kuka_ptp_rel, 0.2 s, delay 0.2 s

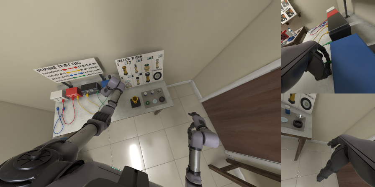R joints -18 15 121 10 -65 9, 382 -326 132, 0 0 -100, 100 0 0, 96, tips 15 -12 123, 26 105 124, 5 106 125, -16 106 122, -40 102 103. L joints 22 5 53 -26 -97 140, 442 424 32, 10 10 -99, 74 -67 1, 0, tips 14 -37 107, 22 -54 109, 5 -45 63, -12 -43 55, -28 -40 50. Torso joints 589. Base. Head 17 69. Camera 213 16 876, 35 11 -93, 30 -96 0

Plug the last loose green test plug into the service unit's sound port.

R: PTP_REL {A1 0.18, A2 -0.19, A3 -0.08, A4 -0.07, A5 -0.07, A6 -0.13}
L: PTP_REL {A1 1.23, A2 0.43, A3 -1.76, A4 0.29, A5 0.54, A6 0.00}
L: SET_index({index_x 0.0, index_y 0.5, index_z -1.0})
SET_base({forward -0.3, left -0.2, turn_left 0.03})
